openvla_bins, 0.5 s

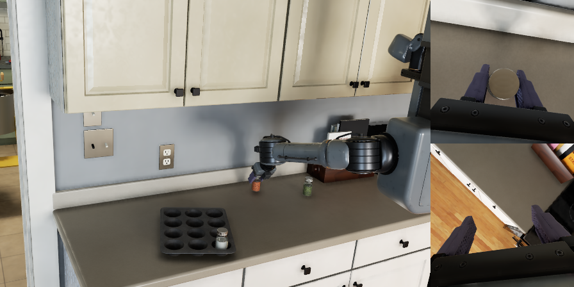R 947 -60 1827, -49 69 54, 18 -53 83, 94. L 188 165 2172, -32 54 78, 90 -7 42, 44. Base. Camera 887, 6 -95 -31

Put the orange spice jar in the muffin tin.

128 128 128 128 128 128 255 80 110 71 129 111 123 92 128 128 128
